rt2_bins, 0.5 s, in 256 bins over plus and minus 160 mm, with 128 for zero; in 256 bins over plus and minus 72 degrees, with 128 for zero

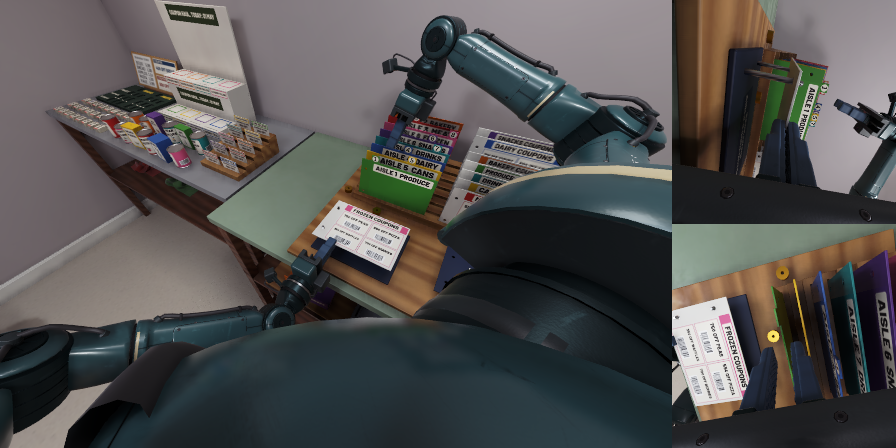R 442 -470 222, 19 16 -97, 41 -91 -7, 16. L 368 -226 65, 42 -91 0, -1 0 100, 2. Base. Head -35 49. Camera 93 -45 514, 54 -38 -75, -58 -81 0

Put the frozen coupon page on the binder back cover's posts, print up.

0 124 37 138 127 118 128 219 127 128 127 128 128 127 255 128 128 128 128 128
